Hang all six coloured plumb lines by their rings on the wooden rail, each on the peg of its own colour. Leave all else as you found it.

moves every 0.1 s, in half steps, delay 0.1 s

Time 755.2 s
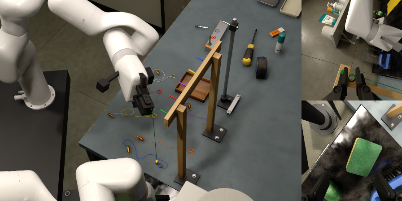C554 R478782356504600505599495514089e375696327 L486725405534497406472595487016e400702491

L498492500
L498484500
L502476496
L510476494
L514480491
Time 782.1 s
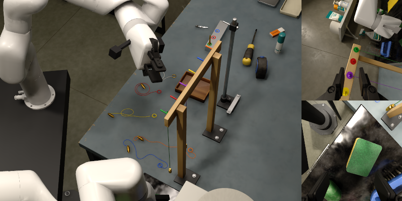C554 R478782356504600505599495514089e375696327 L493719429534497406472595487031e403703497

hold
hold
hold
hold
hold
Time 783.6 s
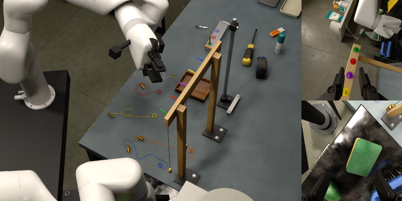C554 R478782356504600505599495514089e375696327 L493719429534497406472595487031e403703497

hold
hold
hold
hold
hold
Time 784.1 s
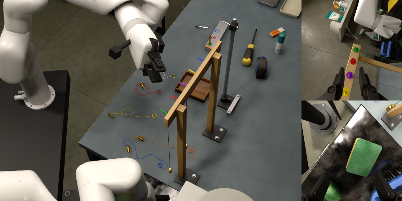C554 R478782356504600505599495514089e375696327 L493719429534497406472595487031e403703497

hold
hold
hold
L502502500500498502500
L508506504494496506500
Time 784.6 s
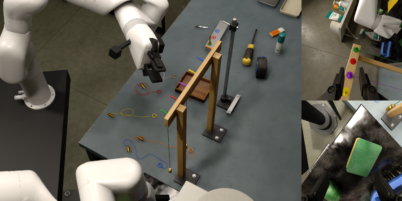C554 R478782356504600505599495514089e375696327 L493719429534497406472595487031e403703497

L516514507487490517500
L531528515477482529500
L543544524470474541500
L556570540464464551500
L558598560458456562500
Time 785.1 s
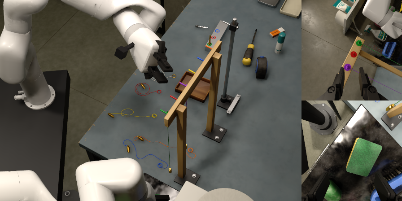C554 R478782356504600505599495514089e375696327 L499724432546491411458586470031e404703497

L553626578457448568500
L542656596459442572500
L518680611463436572500
L491694622467434571500
L461696626475436569500
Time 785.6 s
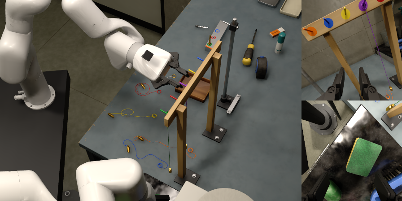C554 R478782356504600505599495514089e375696327 L511757452582503442446537425031e405704497

L439680625480438563500
L422660613488444555500
L422626593492454542500
L433592573495466532500
L458552544499478518500
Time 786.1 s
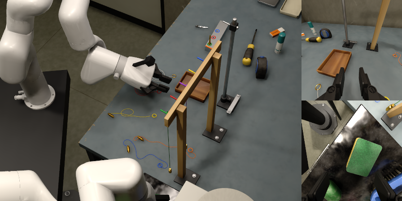C554 R478782356504600505599495514089e375696327 L496799481589541482479502402031e406705496

L481522519
L494508504
hold
hold
hold
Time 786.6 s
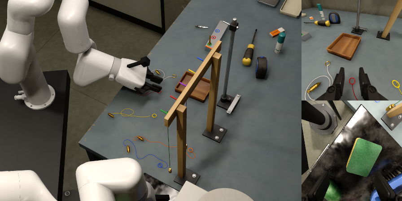C554 R478782356504600505599495514089e375696327 L490806486587548490489500401031e407705496

L500512498500500502492
L500522498
L500528498
L502520500
L500514500
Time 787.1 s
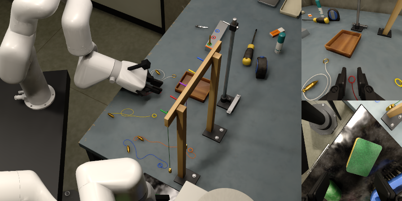C554 R478782356504600505599495514089e375696327 L490810486587549490489500401023e410707495

L500508500500500498495
L500508500
L502506500
hold
hold
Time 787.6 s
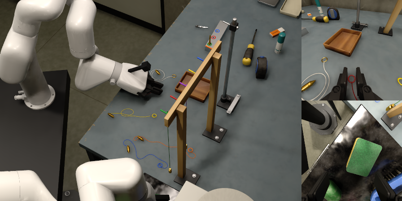C554 R478782356504600505599495514089e375696327 L490811486587548490488500401018e414710495

L498502500500500502493
hold
hold
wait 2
L500494500
L500486500
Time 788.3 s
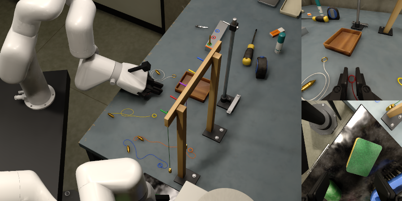C554 R478782356504600505599495514089e375696327 L490811486587548490489500401016e414710495

L498474500
L498470502
L498478502
hold
L500500500
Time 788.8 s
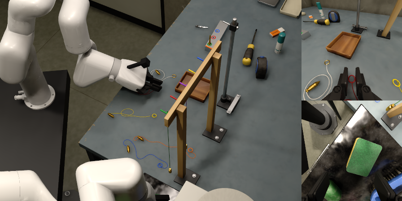C554 R478782356504600505599495514089e375696327 L490806486587549490489500401016e407706496

hold
hold
L498464500500500496500
L492426502498502492500
L486396507496506488500
L478396511496506488500
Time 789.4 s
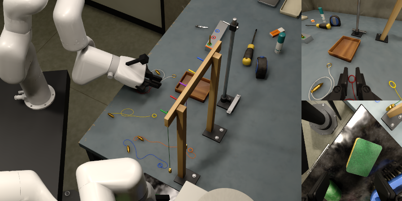C554 R478782356504600505599495514089e375696327 L489799486588546489488500401016e400702497

L476390513495508486500
L474390511495508486500
L476390513493508486500
L474388511493508486500
L474388513495508486500
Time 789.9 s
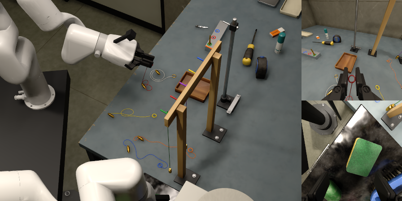C554 R478782356504600505599495514089e375696327 L484772489592535482482497402016e369695501

L474392513496508488500
L476398511496508488500
L476406513495508486500
L476430511495508486500
L480446511493508486500
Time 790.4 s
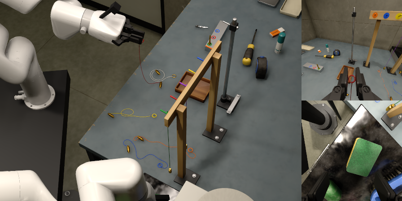C554 R478782356504600505599495514089e375696327 L477746492594523476476496403016e341701506

L486458507493508486500
L492460504495506484500
L496462500495506484500
L498460500495506486500
L502460496495508486500
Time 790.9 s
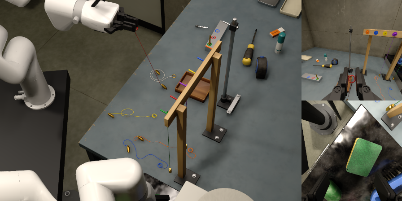C554 R478782356504600505599495514089e375696327 L474734493595509469470495405016e337704510

L503460484495508486500
L507456474493508484500
L507448466493508484500
L510454458495506486500
L512466447495506486500
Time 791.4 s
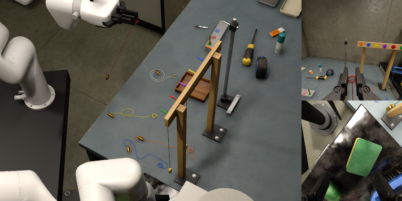C554 R478782356504600505599495514089e375696327 L475723489593496463463495407016e341702512

L515484433495506484500
L517496427493506484500
L519502417493506484500
L520502409493506484500
L524504399495506484500
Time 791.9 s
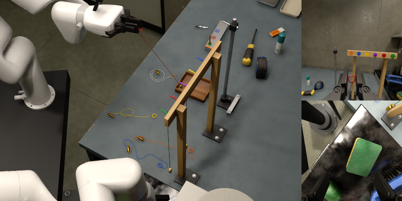C554 R478782356504600505599495514089e375696327 L479719473589484458457496410016e354697508

L526504397495506484500
L528504393493506484500
L526502393493506484500
L524504395493506484500
L524504403495504486500
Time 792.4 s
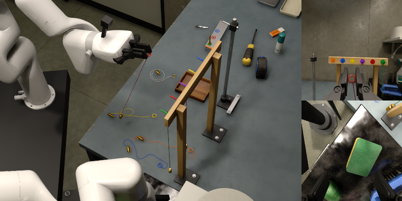C554 R478782356504600505599495514089e375696327 L485719447584471454451498413016e377696498

L523504413496504488500
L519500423496504490500
L515502433
L514500441
L512500451
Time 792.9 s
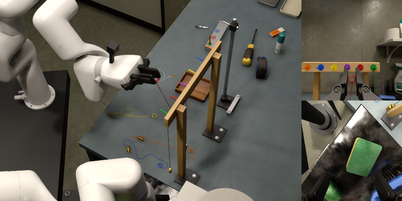C554 R478782356504600505599495514089e375696327 L490720426579461452448500415016e393700486

L510500460500500500500
L507500472
L503500478
L504500490
hold
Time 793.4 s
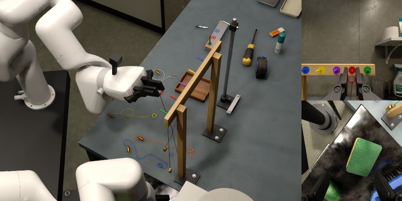C554 R478782356504600505599495514089e375696327 L492720417578461452448500415016e396703482

hold
hold
hold
hold
hold
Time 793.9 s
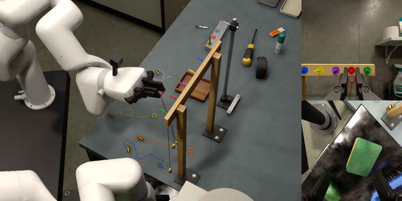C554 R478782356504600505599495514089e375696327 L493720416578461452448500415016e397703482

hold
hold
hold
hold
hold
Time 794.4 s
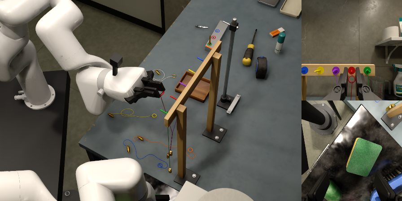C554 R478782356504600505599495514089e375696327 L493720416578461452448500415016e397703482

hold
hold
hold
hold
hold
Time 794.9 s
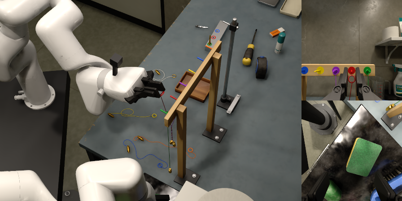C554 R478782356504600505599495514089e375696327 L493720416579461452448500415016e397703482

hold
hold
hold
hold
hold
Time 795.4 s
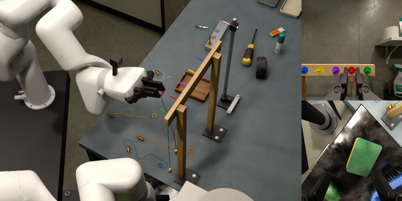C554 R478782356504600505599495514089e375696327 L493720416579461452448500415016e397703482

hold
hold
hold
hold
hold
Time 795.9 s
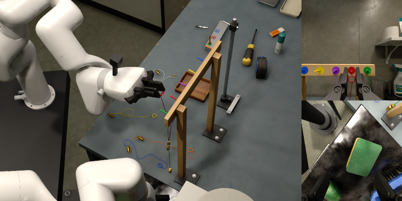C554 R478782356504600505599495514089e375696327 L493720416578461452448500415016e397703482

hold
hold
hold
hold
hold
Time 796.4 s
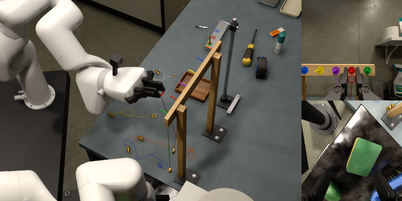C554 R478782356504600505599495514089e375696327 L493720416578461452448500415016e397703482

hold
hold
L504494498
L510486496
L514486493
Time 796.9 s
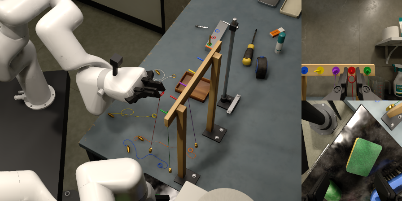C554 R478782356504600505599495514089e375696327 L493719416579461452448500415016e397703482

L516492491
L518500489
L516500489
L516502489
L516504489
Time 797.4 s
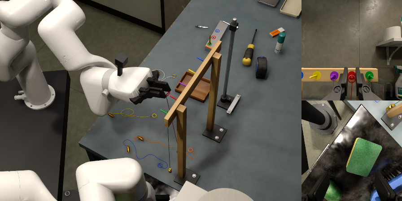C554 R478782356504600505599495514089e375696327 L497717414578461452448500415016e398704481

L518504489
L516502491
L516506491
L512504494
L508504496
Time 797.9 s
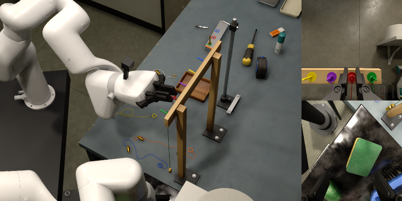C554 R478782356504600505599495514089e375696327 L501718411578461452448500415016e402706479

hold
hold
hold
hold
hold
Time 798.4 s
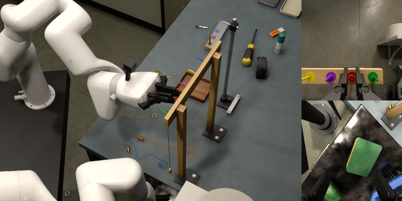C554 R478782356504600505599495514089e375696327 L502719411579461452448500415016e403706478

hold
hold
hold
hold
hold
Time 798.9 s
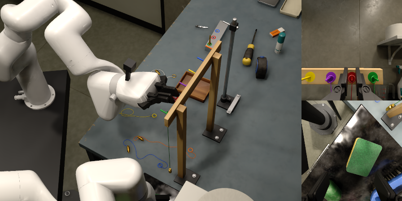C554 R478782356504600505599495514089e375696327 L502719411579461452448500415016e402706478

hold
hold
hold
L500500500500500500515
hold
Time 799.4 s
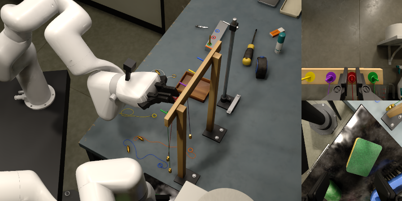C554 R478782356504600505599495514089e375696327 L502719411579461452448500415016e402706478

hold
hold
hold
L494498502
L486496509
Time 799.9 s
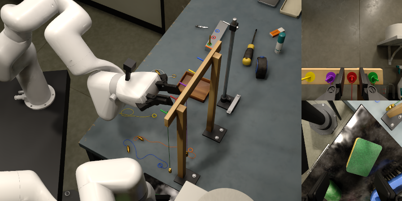C554 R478782356504600505599495514089e375696327 L502719411578461452448500415031e402706478

L473492517
L459490526
L445492534
L439500536
L455506530
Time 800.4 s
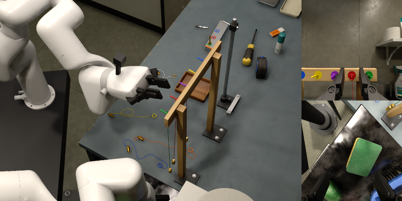C554 R478782356504600505599495514089e375696327 L494717416578461452448500415031e396702482

L477502515
L496500502
hold
hold
hold
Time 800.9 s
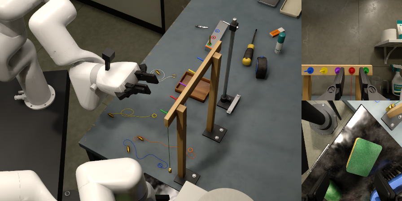C554 R478782356504600505599495514089e375696327 L488718420579461452448500415031e392700485

hold
hold
L500500498
hold
hold
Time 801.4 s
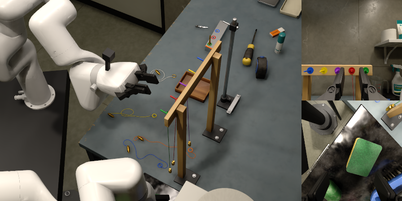C554 R478782356504600505599495514089e375696327 L488718419579461452448500415031e392700485

hold
hold
hold
hold
hold
